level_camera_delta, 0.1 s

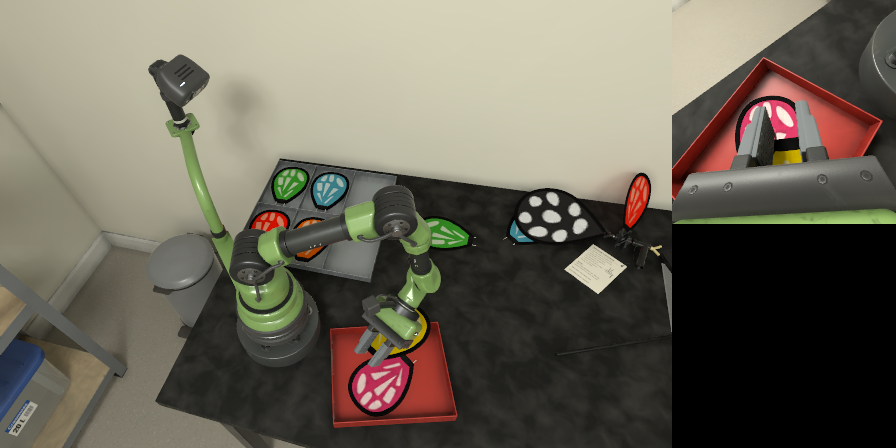R 9 785 322, -60 55 -58, -69 0 72, 26. Camera 868, -5 77 64, 100 7 0

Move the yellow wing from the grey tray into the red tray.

R495525456500510500494
